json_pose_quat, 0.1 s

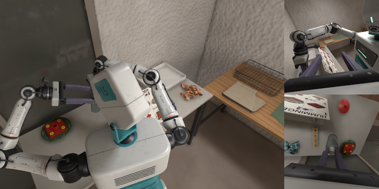R 546 86 309, 10 28 -95, -33 91 24, 25. L 361 116 482, 0 -94 -35, -100 0 -1, 85. Base. Camera -359 70 1120, 69 -23 -69, -32 -95 0
{"right": {"position": [0.546, 0.086, 0.309], "rotation": [0.073, -0.158, 0.976, 0.133], "gripper": 0.025}, "left": {"position": [0.361, 0.116, 0.482], "rotation": [0.403, 0.578, -0.582, 0.406], "gripper": 0.085}, "base": [0.000, 0.000, 0.000]}

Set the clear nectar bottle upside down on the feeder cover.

{"right": {"position": [0.526, 0.080, 0.334], "rotation": [0.028, -0.114, 0.979, 0.166], "gripper": 0.000}}
